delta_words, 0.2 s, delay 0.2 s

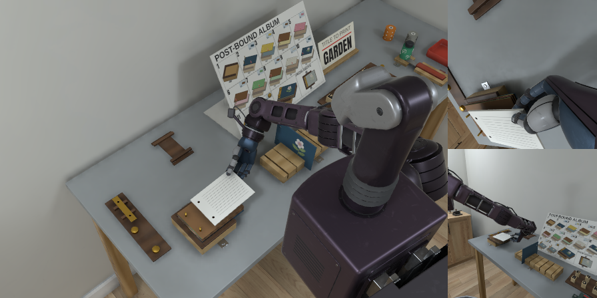R 14 1013 762, -43 12 -89, -8 98 17, 0, tips 14 34 104, 20 45 105, 4 44 105, -10 43 102, -24 42 92. Base. Camera 1895, 0 77 64, 100 0 0

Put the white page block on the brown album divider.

R left 25 up 10 near 17 tipnear 3 tipright 4t500526486i496484491m500493496r500496498 B500500500
